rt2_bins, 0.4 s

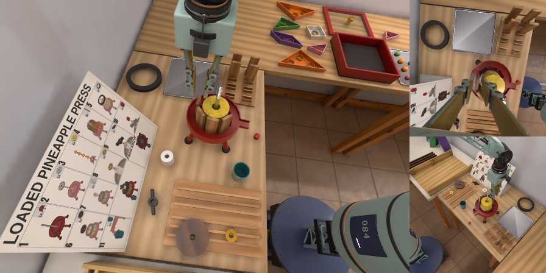R 772 -323 209, 0 0 -100, -100 3 0, 28. Base. Camera 746 74 680, -2 -45 -89, -99 -12 8

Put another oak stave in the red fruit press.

0 113 67 127 128 128 223 215 128 128 128
